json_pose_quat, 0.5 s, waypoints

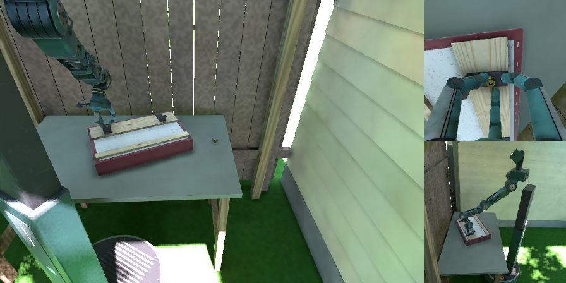R 401 286 113, 1 0 -100, 95 32 1, 27, tips 0 -22 153, 19 11 152, -18 11 152. Base. Camera -319 -678 819, 73 35 -59, 46 -89 5
{"arm": {"position": [0.401, 0.286, 0.113], "rotation": [0.006, 0.581, 0.814, 0.001], "gripper": 0.027, "thumb": [0.000, -0.022, 0.153], "index": [0.019, 0.011, 0.152], "middle": [-0.018, 0.011, 0.152]}, "base": [0.000, 0.000, 0.000]}

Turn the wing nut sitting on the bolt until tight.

{"arm": {"position": [0.409, 0.277, 0.113], "rotation": [-0.001, 0.919, 0.395, 0.001], "gripper": 0.028, "thumb": [0.000, -0.022, 0.152], "middle": [-0.019, 0.011, 0.153]}}
